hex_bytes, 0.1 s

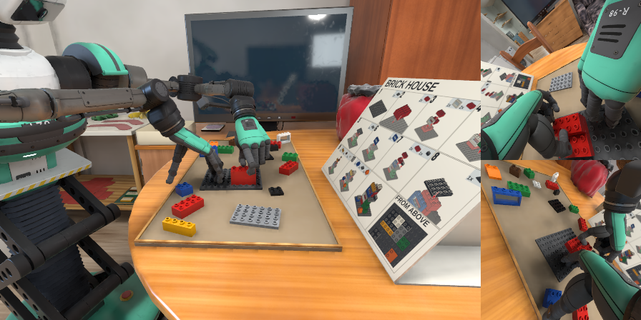R -125 247 556, -12 99 -6, 90 13 42, 96, tips 15 -12 123, 21 106 124, 4 104 125, -13 107 122, -28 104 102. L 11 239 565, 1 100 1, -27 -1 96, 22, tips 16 -21 107, 17 -73 108, 6 -44 74, -10 -40 66, -22 -39 60. Base. Camera 287, -1 34 94, 100 3 0

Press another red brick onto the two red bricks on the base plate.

80080080080080080000080080080080080080080080080080080080080080080080F8057F48047FE883C0A800800800800800800800800800800800800800800800800800800
